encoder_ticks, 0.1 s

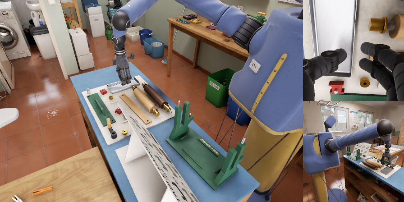R joints 126 52 -133 106 -71 16 34, 729 -426 963, 0 0 -100, -27 96 0, 21, tips 0 -23 176, 15 21 178, -15 21 178. Torso joints 643. Base. Camera 830 580 1595, -21 -75 -62, -96 27 0
3479,2634,532,3257,1238,2234,2431,21,0,-23,176,15,21,178,-15,21,178,643,0,0,2048

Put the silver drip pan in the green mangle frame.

3457,2643,531,3263,1252,2212,2432,22,0,-23,177,15,22,178,-15,22,178,644,0,0,2048
